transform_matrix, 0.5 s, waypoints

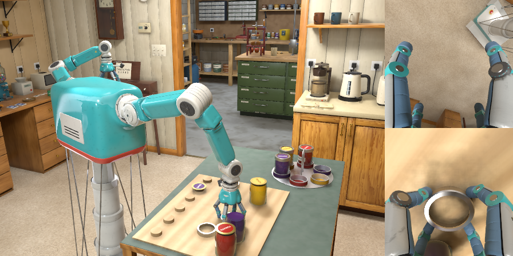R 148 -641 862, 0 0 -100, 32 -95 0, 69, tips 0 -41 124, 42 0 123, 0 42 124, -41 0 124. L 345 439 1200, 0 0 -100, 0 -100 0, 126, tips 0 73 123, 73 0 123, 0 -73 123, -73 0 123. Base. Camera -793 -1415 1645, 66 68 -33, 71 -70 -3
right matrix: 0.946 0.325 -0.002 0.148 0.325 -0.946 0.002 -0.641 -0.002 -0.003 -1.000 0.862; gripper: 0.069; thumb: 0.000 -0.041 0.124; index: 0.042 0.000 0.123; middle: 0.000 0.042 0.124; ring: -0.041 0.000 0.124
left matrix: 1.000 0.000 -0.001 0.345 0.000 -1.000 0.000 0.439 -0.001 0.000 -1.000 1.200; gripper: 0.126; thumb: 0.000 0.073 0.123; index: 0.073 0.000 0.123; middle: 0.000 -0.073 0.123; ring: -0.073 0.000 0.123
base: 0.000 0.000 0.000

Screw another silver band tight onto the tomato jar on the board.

right matrix: 0.946 0.324 -0.002 0.148 0.324 -0.946 0.001 -0.641 -0.002 -0.002 -1.000 0.894; gripper: 0.050; thumb: 0.000 -0.010 0.112; index: 0.000 0.000 0.105; middle: 0.000 0.000 0.105; ring: 0.000 0.000 0.105
